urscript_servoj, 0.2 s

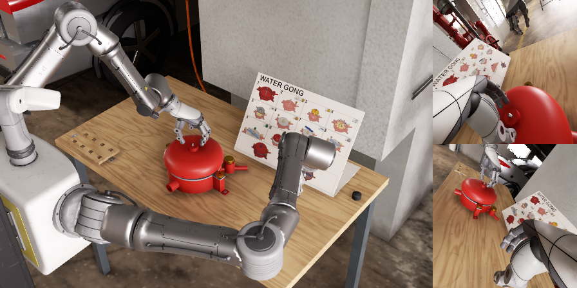R joints 50 81 -39 98 109 -66 -31, 633 -418 172, 0 0 -100, 55 83 0, 46, tips 13 20 134, 26 82 135, 7 82 135, -11 43 71. L joints 138 19 -146 112 138 13 15, 618 -17 153, 2 1 -100, -64 76 0, 49, tips 13 -18 134, 26 -84 135, 7 -83 135, -11 -43 71. Torso joints 676. Base. Camera -378 -1061 1273, 57 54 -62, 66 -75 -3
servoj([0.8762, 1.4074, -0.6814, 1.7044, 1.9039, -1.1493, -0.5485]) # right
rq_move(142) # right
set_thumb([0.013, 0.020, 0.134]) # right
set_index([0.026, 0.082, 0.135]) # right
set_middle([0.007, 0.082, 0.135]) # right
set_ring([-0.011, 0.043, 0.071]) # right
servoj([2.4068, 0.3318, -2.5566, 1.9619, 2.4050, 0.2314, 0.2602]) # left
rq_move(134) # left
set_thumb([0.013, -0.018, 0.134]) # left
set_index([0.026, -0.084, 0.135]) # left
set_middle([0.007, -0.083, 0.135]) # left
set_ring([-0.011, -0.043, 0.071]) # left
set_torso([0.676])
set_base([0.000, 0.000, 0.0000])

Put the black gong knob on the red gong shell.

servoj([0.9094, 1.3589, -0.7117, 1.5926, 1.8096, -1.1214, -0.4490]) # right
rq_move(143) # right
set_ring([-0.011, 0.044, 0.071]) # right
servoj([2.4168, 0.4559, -2.5510, 2.0059, 2.3245, 0.1769, 0.2417]) # left
set_thumb([0.014, -0.018, 0.134]) # left
set_middle([0.007, -0.084, 0.135]) # left
